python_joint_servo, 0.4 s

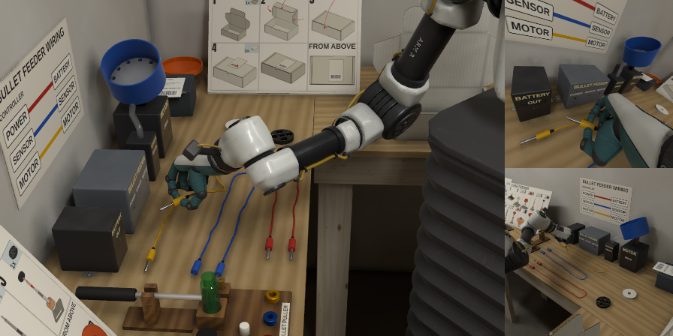R joints -6 26 98 -20 -77 103, 399 -486 77, 35 -10 -93, 1 -99 11, 2, tips 18 34 106, 20 57 108, 6 45 63, -10 43 56, -22 42 51. Torso joints 426. Base. Camera 883 451 809, -49 -69 -53, -80 59 -4
arm.servo_j([-0.098, 0.445, 1.711, -0.352, -1.342, 1.804])
arm.gripper.move(0.002)
arm.move_thumb(0.018, 0.034, 0.106)
arm.move_index(0.020, 0.057, 0.108)
arm.move_middle(0.006, 0.045, 0.063)
arm.move_ring(-0.010, 0.043, 0.056)
arm.move_little(-0.022, 0.042, 0.051)
torso.move(0.426)
base.move(0.000, 0.000, 0.000)

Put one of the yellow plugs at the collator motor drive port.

arm.servo_j([-0.300, 0.711, 1.736, -0.186, -1.392, 2.115])
arm.gripper.move(0.000)
arm.move_thumb(0.018, 0.037, 0.105)
arm.move_index(0.020, 0.053, 0.106)
arm.move_ring(-0.011, 0.044, 0.055)
